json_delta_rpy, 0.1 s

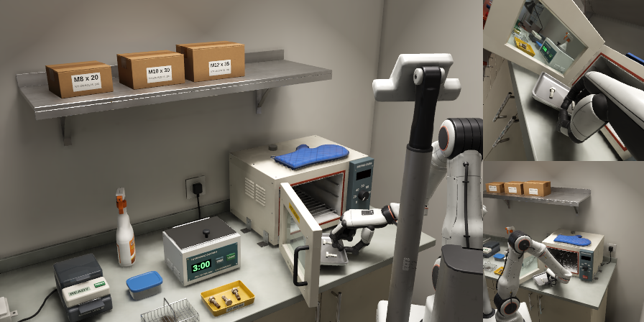R 403 305 34, -1 38 -93, -5 92 38, 0, tips 25 58 154, 27 77 156, 9 64 89, -14 60 80, -31 59 72. Camera -1057 289 906, 91 23 -35, 24 -97 -1

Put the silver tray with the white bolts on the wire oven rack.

{"arm": {"position": {"x": 2.5, "y": 1.1, "z": 4.4}, "rotation": {"roll": -0.3, "pitch": 0.3, "yaw": -3.0}}}
